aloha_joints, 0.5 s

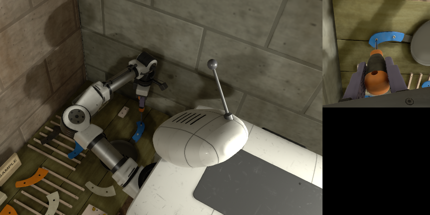R joints -1 110 83 103 -110 -92 -123, 525 -386 190, 1 1 -100, -33 94 0, 30. Torso joints 584. Base. Camera 83 434 1237, 26 -60 -76, -87 -49 9
[-0.012, 1.918, 1.454, 1.802, -1.923, -1.609, -2.150, 0.28, 0.584, 0.000, 0.000, 0.000]

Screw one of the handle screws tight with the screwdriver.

[-0.016, 1.908, 1.441, 1.809, -1.915, -1.617, -2.564, 0.19, 0.583, 0.000, 0.000, 0.000]
